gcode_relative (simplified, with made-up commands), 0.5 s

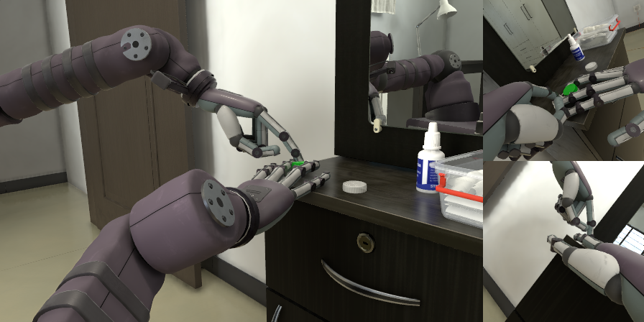R 596 -383 536, 58 8 -81, 81 10 58, 55, tips 76 99 97, 36 163 105, 10 176 109, -30 168 98, -54 141 86. L 673 -312 618, -4 -25 -97, -44 87 -21, 0, tips 34 -88 106, 24 -122 138, 5 -31 67, -9 -29 61, -21 -31 56. Camera 92 -680 789, 81 54 -21, 55 -84 -4

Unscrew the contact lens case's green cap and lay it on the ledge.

T1 G91 G1 X0.2 Y0.1 Z0.0 A0.0 B0.0 C0.0 S56.6
T1 M100 (middle) -1.2 -1.5 1.1
T1 M100 (ring) 2.4 -1.5 4.6
T1 M100 (little) 0.0 1.0 -0.5
T2 G91 G1 X0.2 Y0.1 Z0.0
